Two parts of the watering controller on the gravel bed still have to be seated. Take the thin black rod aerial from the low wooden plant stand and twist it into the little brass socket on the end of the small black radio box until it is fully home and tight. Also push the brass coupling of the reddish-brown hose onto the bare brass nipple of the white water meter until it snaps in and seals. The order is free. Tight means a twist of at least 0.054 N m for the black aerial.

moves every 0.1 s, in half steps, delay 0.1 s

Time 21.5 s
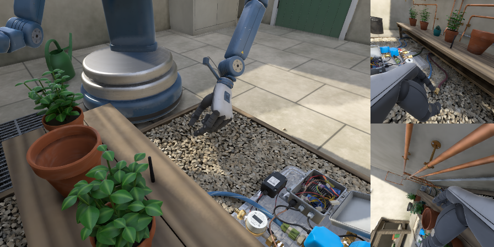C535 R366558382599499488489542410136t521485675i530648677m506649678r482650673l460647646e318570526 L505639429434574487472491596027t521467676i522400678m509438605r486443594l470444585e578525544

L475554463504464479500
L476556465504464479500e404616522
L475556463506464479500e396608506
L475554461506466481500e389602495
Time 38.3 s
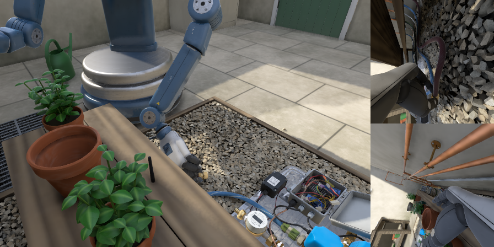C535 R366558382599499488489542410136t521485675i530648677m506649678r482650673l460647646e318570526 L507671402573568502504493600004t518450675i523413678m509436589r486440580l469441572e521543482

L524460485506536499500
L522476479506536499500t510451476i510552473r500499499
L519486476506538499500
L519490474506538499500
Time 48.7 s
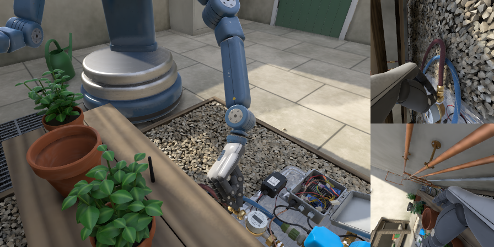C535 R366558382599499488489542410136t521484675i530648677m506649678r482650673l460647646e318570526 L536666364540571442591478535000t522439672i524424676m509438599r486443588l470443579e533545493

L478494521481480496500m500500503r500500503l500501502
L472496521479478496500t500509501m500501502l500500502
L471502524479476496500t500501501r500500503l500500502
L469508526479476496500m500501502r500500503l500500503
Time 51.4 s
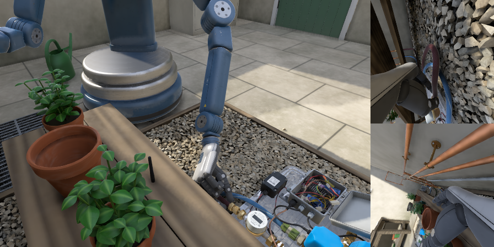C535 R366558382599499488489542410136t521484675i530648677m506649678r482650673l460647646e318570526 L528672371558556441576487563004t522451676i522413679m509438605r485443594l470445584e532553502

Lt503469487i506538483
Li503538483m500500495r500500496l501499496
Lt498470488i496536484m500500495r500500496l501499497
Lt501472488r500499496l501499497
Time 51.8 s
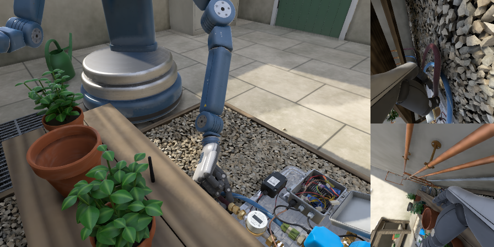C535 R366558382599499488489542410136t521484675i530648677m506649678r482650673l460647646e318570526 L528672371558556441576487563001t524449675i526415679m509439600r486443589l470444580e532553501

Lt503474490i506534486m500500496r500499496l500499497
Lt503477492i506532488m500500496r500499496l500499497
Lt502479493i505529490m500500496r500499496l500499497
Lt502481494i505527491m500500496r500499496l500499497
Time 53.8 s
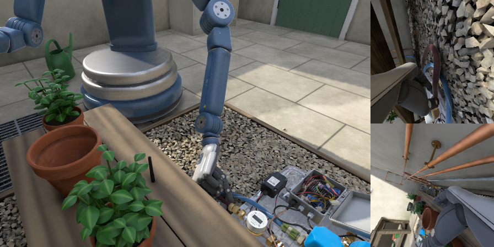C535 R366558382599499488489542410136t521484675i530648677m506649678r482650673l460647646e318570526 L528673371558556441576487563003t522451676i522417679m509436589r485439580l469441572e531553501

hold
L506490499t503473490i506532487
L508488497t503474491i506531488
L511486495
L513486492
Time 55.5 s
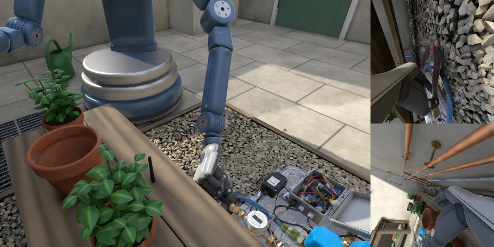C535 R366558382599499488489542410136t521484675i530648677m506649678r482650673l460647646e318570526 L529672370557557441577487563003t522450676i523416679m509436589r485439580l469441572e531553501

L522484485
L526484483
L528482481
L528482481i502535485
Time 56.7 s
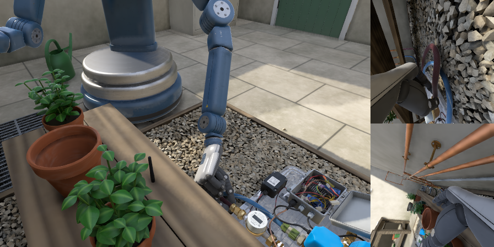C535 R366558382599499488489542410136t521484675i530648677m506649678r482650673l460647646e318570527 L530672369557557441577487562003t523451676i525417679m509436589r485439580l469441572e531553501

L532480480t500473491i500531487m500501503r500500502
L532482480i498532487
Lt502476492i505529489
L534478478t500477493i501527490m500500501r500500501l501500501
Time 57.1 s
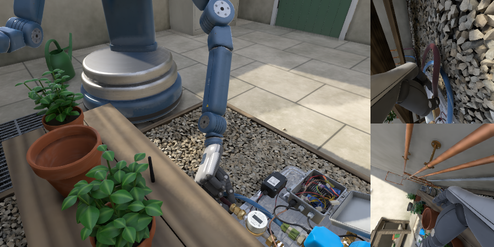C535 R366558382599499488489542410136t521484675i530648677m506649678r482650673l460647646e318570526 L530672369557558441577487562003t523451676i525417679m509437592r486440582l469442574e531553500

Lt501481495i503523492m500500501r500501501
Lt501486497i503518494m500500502r500501502l501501502
Lt500491498i501513496m500501503r500501502l501501502
L532478478t500493499i501511497m500500503r500501502
L523482487t499498500i500504498m500501504r500501503l501501502
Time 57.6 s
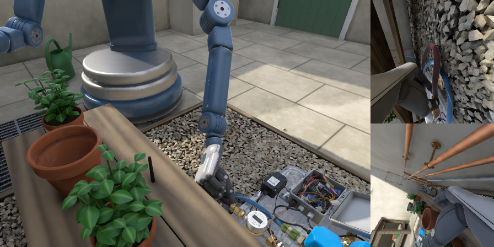C535 R366558382599499488489542410136t521485675i530648677m506649678r482650673l460647646e318570527 L530672369557558441577487562003t523451675i523417679m509438594r486441584l470443576e531553500

L512488497t498506501i499495499m500500507r500502507l500500504
L500494504t497510501i498490499m499500508r500501507l500501505
L493498509t497511501i498490499m499500507r500501507l500500504
R498498500 L489500511t499506501i499491500r500500503
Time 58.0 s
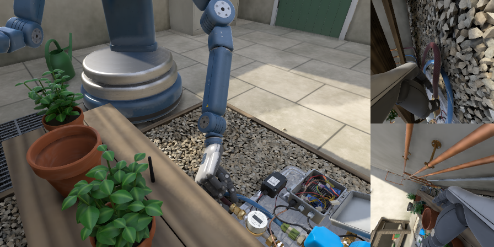C535 R367558382599499488489542410136t521485675i530648677m506649678r482650673l460647646e318570526 L530672369558556441576487563013t522458676i522410678m509438603r486443591l469444581e531553501

R498498502 L491498507i500497500l500500502
hold
L498496500
L505496495i499501500l501501501
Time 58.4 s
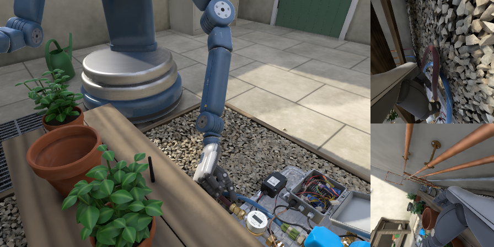C535 R366558382599499488489542410136t521484675i530648677m506649678r482650673l460647646e318570527 L529672371558556441576487563019t521462677i522405678m509438605r486443594l469444583e531553502

L509496491
L512494486l501501501
L512494484i501500500
R498498502 L510494487
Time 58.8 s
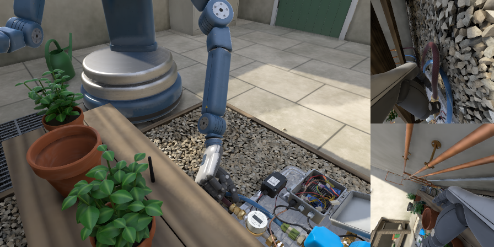C535 R366558382599499488489542410136t521485675i530648677m506649678r482650673l460647646e318570526 L531672368558556441576487563019t521462677i521405678m509438605r486443594l470445584e530554500

L507496491
hold
hold
hold
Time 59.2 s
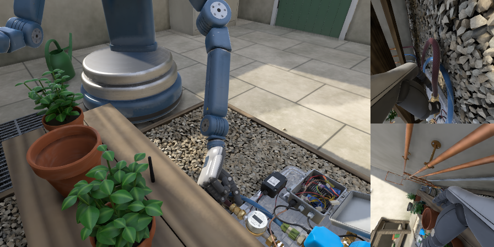C535 R366558382599499488489542410136t521484675i530648677m506649678r482650673l460647646e318570527 L532672366558556441576487563019t521462677i523405678m509438605r486443594l470445584e527553498

L500494500t500498500i499500500
L502494498t500494500i499503500
Lt500493500i500504500
Lt500494500i500505500
Lt500494500i500505500
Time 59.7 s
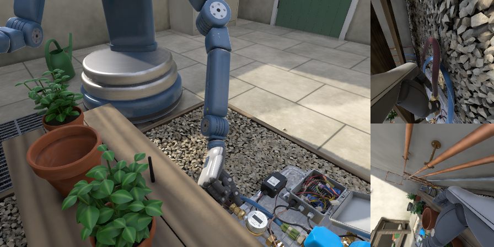C535 R366558382599499488489542410136t521484675i530648677m506649678r482650673l460647646e318570527 L533672366558556441576487563013t521457677i522407678m509438605r486443594l470445584e527553498

Lt500499499i500505500
Lt500500499i501505500
Lt500496499i500502500
L496496502t501485496i501511496m500500498r500500498l500499498
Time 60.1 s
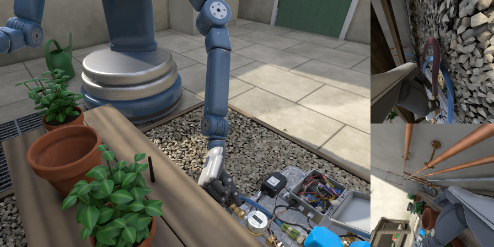C535 R366558382599499488489542410136t521484675i530648677m506649678r482650673l460647646e318570526 L533672366558556441576487563010t521456677i523412679m508438605r486443594l470445584e527553498

L495498505t502473492i502521492m500500495r500500496l501500496
L491498507t503467489i504528489r500500496l501499496
L489498507t504468489m500500495r500500496l501499496
Lm500500496r500500496l501499496
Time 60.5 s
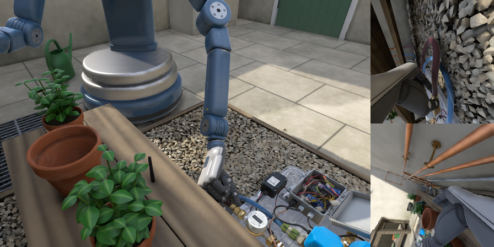C535 R366558382599499488489542410136t521484675i530648677m506649678r482650673l460647646e318570526 L533672366559555441576487564006t520453677i522413678m509438601r486443590l470444581e527553498

Lm500500496r500500496
Lm500500496r500499496l500499497
Lm500500496r500499496l500499497
L491498505t504476492i504521492l500500498
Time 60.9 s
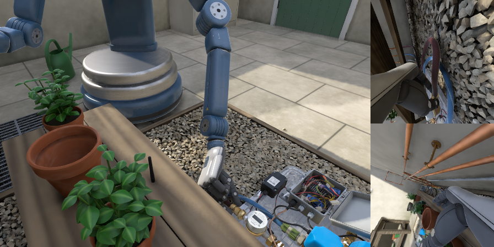C535 R366558382599499488489542410136t521484675i530648677m506649678r482650673l460647646e318570526 L533672366559555441576487564006t520453677i522413678m509437596r486443585l470443576e527554498

L494496503t501492498i501507498m500500501r500501501l501501501
L498494500t500501500i500499500m500500503r500501503
L500494500
Li500499500l500500501
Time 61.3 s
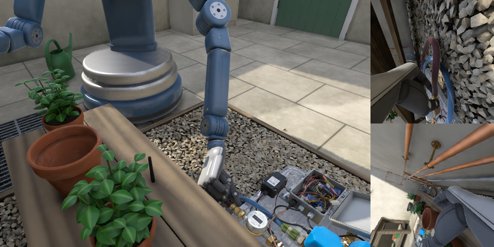C535 R366558382599499488489542410136t521484675i530648677m506649678r482650673l460647646e318570527 L533672366558556441576487563009t520455677i522412678m509437596r487443585l470443577e527553498

L498494500t500500499
Lt500502500i499497500
Lt500507500i499494500m500500503r500500502l501500502
Lt501511500i499491500m500501505r499499504l500500502
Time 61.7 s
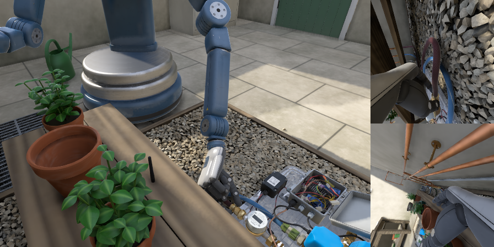C535 R366558382599499488489542410136t521484675i530648677m506649678r482650673l460647646e318570527 L533672366558556441576487563012t520457677i522410678m509437597r487443586l470443577e527553498

Lt501512500i500489500m500501505r499499505l500500504
Lt501507500i500493500m500501504r499499505l500500504
Lt501502500m500500503r500500503
L498492502r500500502l500500502
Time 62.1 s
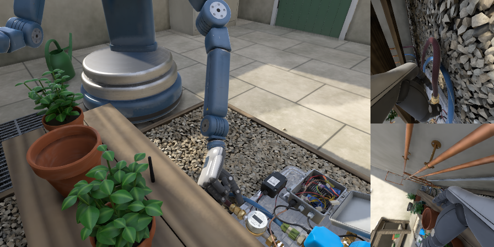C535 R366558382599499488489542410136t521484675i530648677m506649678r482650673l460647646e318570526 L533672366558556441576487563029t521469677i522399678m509439603r486442592l469444582e527553498

L495480509t500499500m500500502l501501502
L488466516r500500501
L482452520
L476442521498502500500
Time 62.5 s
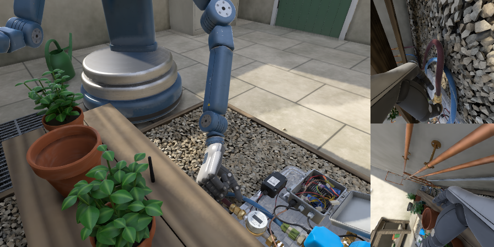C535 R366558382599499488489542410136t521484675i530648677m506649678r482650673l460647646e318570526 L531668368558556441576487563028t521468677i522399678m509439605r486443593l470445584e532552501

L477438525
L473426529498508500500
L469406530496516500500e581438521
L471394526492524501500e580436529
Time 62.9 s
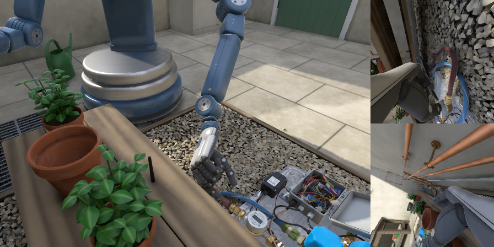C535 R366558382599499488489542410136t521485675i530648677m506649678r482650673l460647646e318570527 L526654374556555438579488560028t521468677i522399678m509439605r486443594l470445584e547544506

L474392517490530503500e569446536
L477394513488534503500e560456543
L479396511488536501500
L483418508490530501500
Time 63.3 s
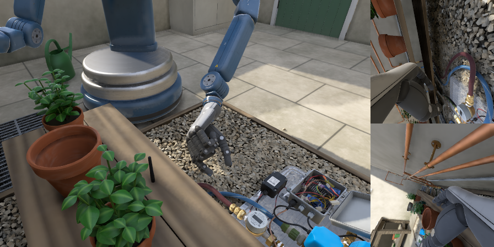C535 R366558382599499488489542410136t521484675i530648677m506649678r482650673l460647646e318570526 L519632378540551424590493543028t521468677i522399678m509439605r486443594l470445584e563531513

L489446505494518501500
L490464503496512500500
L490464501494512501500
L493468505496512502500
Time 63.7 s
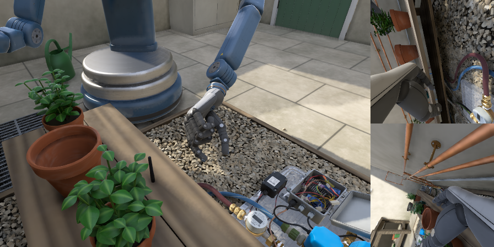C535 R366558382599499488489542410136t521485675i530648677m506649678r482650673l460647646e318570526 L516621378529548417595495530028t521468677i522399678m509439605r486443594l470445584e569528520

L489468505496510502500
L490464503494510501500
L488460503494514501500
L489458507494516501500
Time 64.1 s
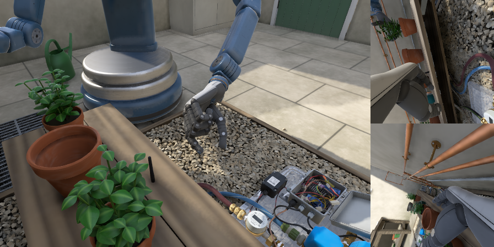C535 R366558382599499488489542410136t521484675i530648677m506649678r482650673l460647646e318570526 L514614379521546414597497522028t521468677i522399678m509439605r486443594l470445584e567535529

L484448504492516501500
L476448499492518501500
L457442491490526501500
L433444482488532501500
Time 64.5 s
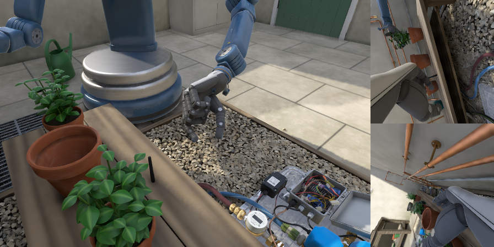C535 R366558382599499488489542410136t521484675i530648677m506649678r482650673l460647646e318570526 L510604379509541409600499509028t521468677i522399678m509439605r486443594l470445584e563545538

L418456470488532501500
L407472461490530503500
L406484459492526503500
L417490464492522503500
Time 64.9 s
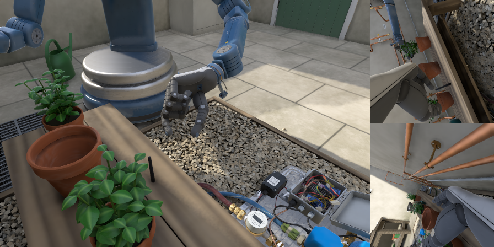C535 R366558382599499488489542410136t521484675i530648677m506649678r482650673l460647646e318570526 L491596373487534407599500486028t521468677i522399678m509439605r486443594l470445584e554551531

L436492471494518501500
L455494481496512500500
L479496490
L492498499
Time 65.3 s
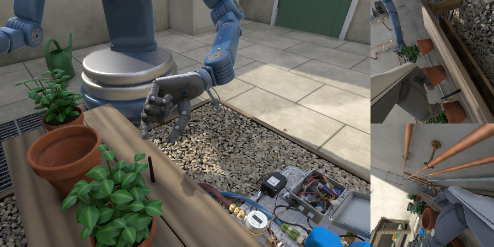C535 R366558382599499488489542410136t521484675i530648677m506649678r482650673l460647646e318570526 L478594367476530408597500475028t521468677i522399678m509439605r486443594l470445584e545555521

hold
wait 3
L502498502
hold
L500498502
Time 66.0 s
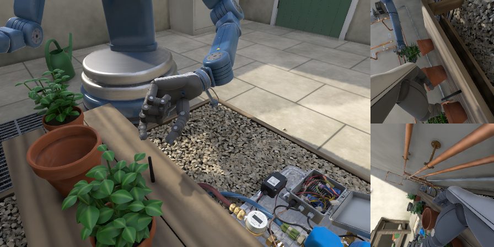C535 R366558382599499488489542410136t521485675i530648677m506649678r482650673l460647646e318570527 L478595367476530408597500475028t521468677i522399678m509439605r486443594l470445584e544555521

hold
hold
L495514493t500498500
L492534481t500495500i500504500
L488554471t500494500i500505500
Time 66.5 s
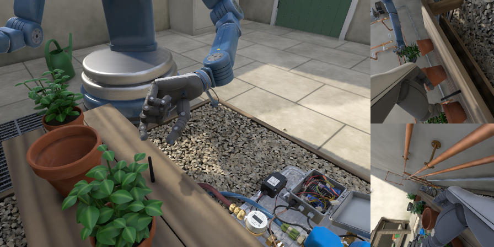C535 R366558382599499488489542410136t521484675i530648677m506649678r482650673l460647646e318570526 L478596367477530408597500475028t521468677i522399678m509439605r486443594l470445584e543556520

L490560465500500500500t500495500i500505500
L490556465t500496500i500505500
L490540467t500496499i500504499m500499499
L491526473t501487497i501513497m500500497r500500497l500499497
